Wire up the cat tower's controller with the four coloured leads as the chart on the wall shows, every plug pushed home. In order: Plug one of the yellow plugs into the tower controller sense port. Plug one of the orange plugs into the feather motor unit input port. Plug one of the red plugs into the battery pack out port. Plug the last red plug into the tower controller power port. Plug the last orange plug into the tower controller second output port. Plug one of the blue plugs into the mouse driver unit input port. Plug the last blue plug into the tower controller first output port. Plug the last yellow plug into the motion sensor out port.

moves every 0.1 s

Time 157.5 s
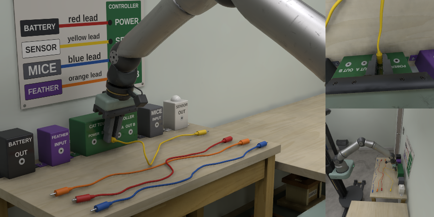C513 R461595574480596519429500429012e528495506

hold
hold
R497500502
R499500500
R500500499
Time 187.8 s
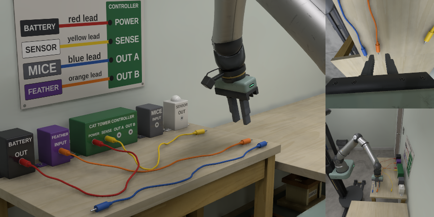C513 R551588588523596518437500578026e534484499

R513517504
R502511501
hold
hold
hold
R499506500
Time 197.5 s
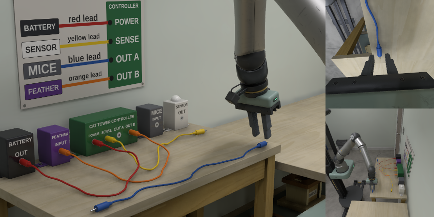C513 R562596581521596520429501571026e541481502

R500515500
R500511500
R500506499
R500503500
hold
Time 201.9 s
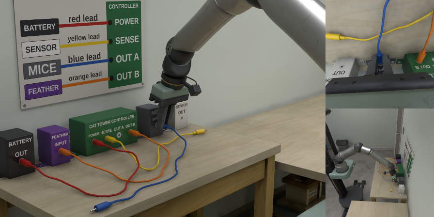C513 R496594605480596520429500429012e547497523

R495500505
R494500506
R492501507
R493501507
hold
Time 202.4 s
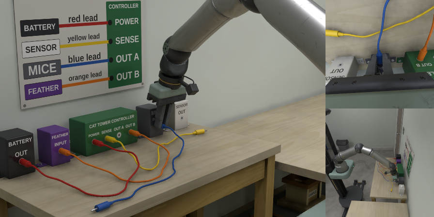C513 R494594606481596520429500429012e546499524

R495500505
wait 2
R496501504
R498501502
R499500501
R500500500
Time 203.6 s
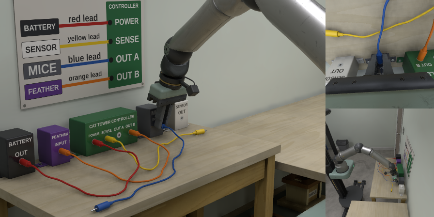C513 R494594606479596521429500429026e547498524

R500500500
hold
hold
hold
R502493498
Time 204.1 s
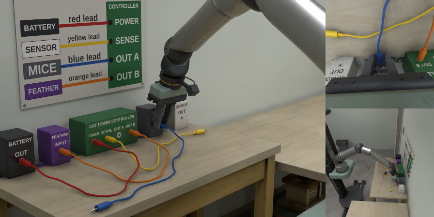C513 R495594606479596520429500429026e547498524

R504485493500499500500
R502478479500497500500
R497478462500495500500
R490485447500487500500
R485494439500479500500
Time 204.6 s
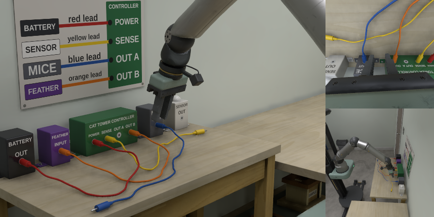C513 R492585587476596517441500419026e550484514

R483499436500475500500
R483500435500473500500
R483500436499472499500
R483500436499472499500
R484500436500472500500
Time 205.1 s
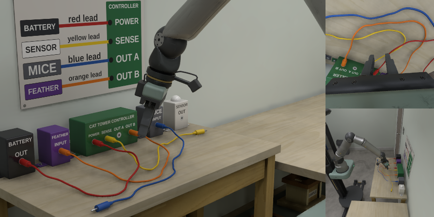C513 R482585551471596504489500401026e555474504

R484500436500472500500
R484500436499472500500
R484500436499472500500
R484500436499472500500
R484501436499472500500e491498489
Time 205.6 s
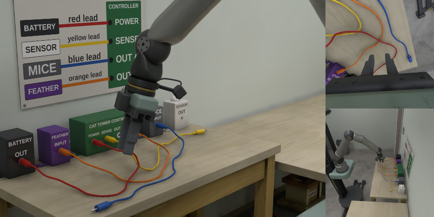C513 R473585516473596488542500409026e554471499

R485501436500473500500
R485501437500475500500
R487505443499481500500
R488510451499488500500
R493514470
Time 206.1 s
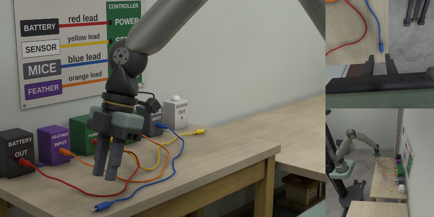C513 R465588485480596479572500430026e546472493

R497515489500499500500
R499510499
hold
hold
hold
R500505501
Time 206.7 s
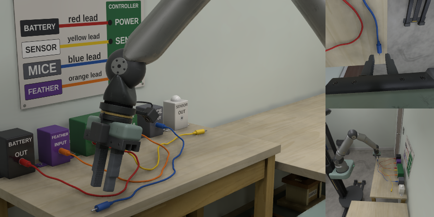C513 R465591484480596479572500430026e543474493

R500512501
R500516500
R500517500
R500515500
R500511500
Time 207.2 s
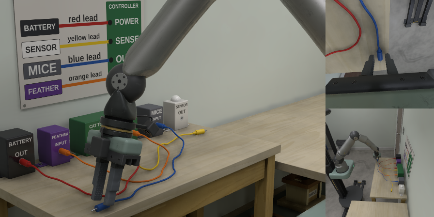C513 R465599484480596479572500430026e539478495

R500506500
R500503500
R500502500
hold
hold
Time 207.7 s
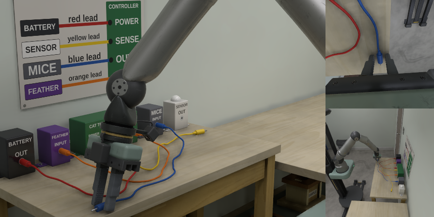C513 R465601484479596479572500430026e538479496

R500500500500500500474
hold
hold
hold
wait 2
R500491500
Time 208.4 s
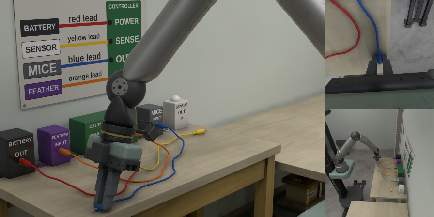C513 R464601484479596479572500430012e538479496

R500481502500501500500
R501467511500506501500
R502460523500513500500
R504470542500523500500
R505487559500531500500
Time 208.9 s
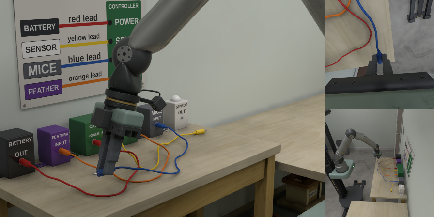C513 R466586495475596484555501417012e548471492

R507496567499534500500
R508499568500534500500
R507500568501534500500
R507500567501535500500
R508500568500535500500
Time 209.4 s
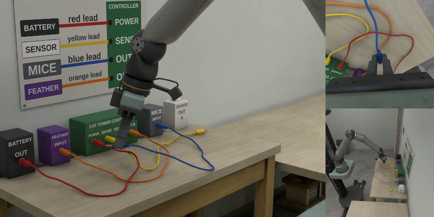C513 R470584532470595502492500400012e548472495

R509501568500534499500
R509501568501534499500
R507503566501533500500
R503512559501527500500
R498521549501519500500
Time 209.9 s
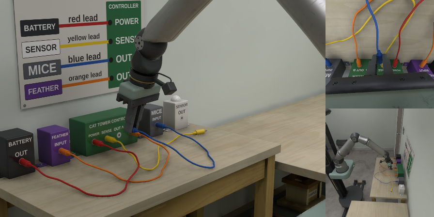C513 R475587569478596518436500423012e540482502

R494522530501510500500
R493518514
R495510503
hold
hold
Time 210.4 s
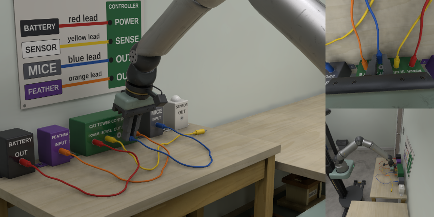C513 R473595577480596521429500429012e534490507

hold
hold
R498499501499500500500
R497499502
R496500503
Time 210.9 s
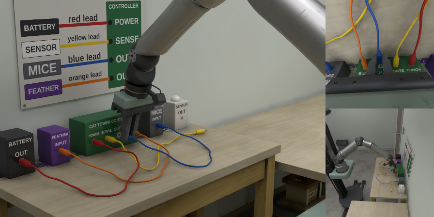C513 R472594578480596520429500429012e534490507

R496500504
R496501504
R497501504
R495499504
R495500505
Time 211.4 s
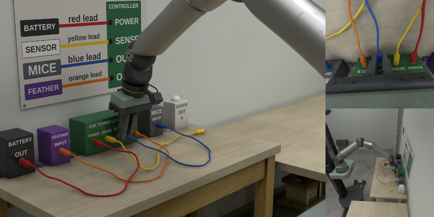C513 R470594580480596520429500429012e533493509

R494500505
R494500505
R493500506
R492500507
hold
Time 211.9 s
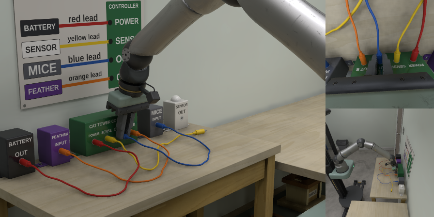C513 R469594581481596519429500429012e532495510

hold
R497500503
R498500501
R499500500
R500500499
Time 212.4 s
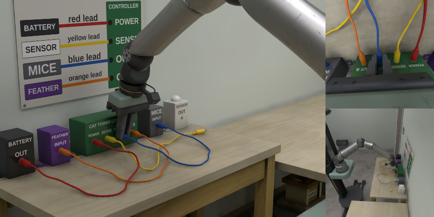C513 R469594581480596520429500429012e532494509

hold
hold
R500499499500500500514
hold
hold
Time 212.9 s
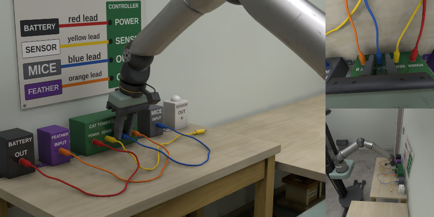C513 R469594581480596520429500429026e532494509

hold
hold
hold
R502493498
R507486498500501500500
R518480504500506500500
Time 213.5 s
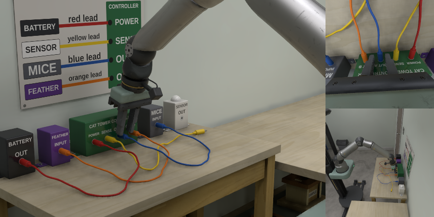C513 R471590580480596521428500431026e534491508

R529479513500514500500
R534485520500525500500
R534494523500534500500
R533499524500537500500
R534500524500538500500
